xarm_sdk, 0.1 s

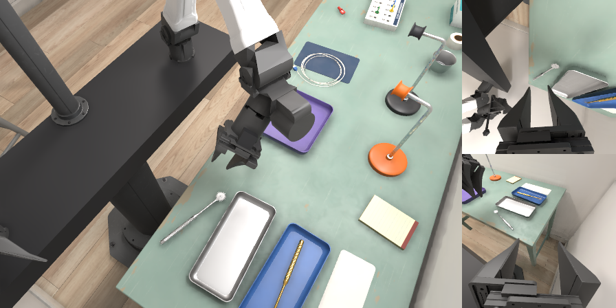R 250 -289 173, 73 41 -55, 45 -89 -6, 75. L 344 85 99, -14 -69 -71, 88 25 -41, 33. Camera 547 -162 693, -29 40 -87, 83 56 -2
right.set_servo_cartesian([249.5, -289.1, 173.4, -173.8, -56.4, 21.8])
right.set_gripper_position(850)
left.set_servo_cartesian([343.9, 84.8, 98.8, -149.8, 35.0, 124.2])
left.set_gripper_position(374)

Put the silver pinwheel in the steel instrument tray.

left.set_servo_cartesian([351.5, 73.2, 84.3, -159.2, 39.6, 107.2])
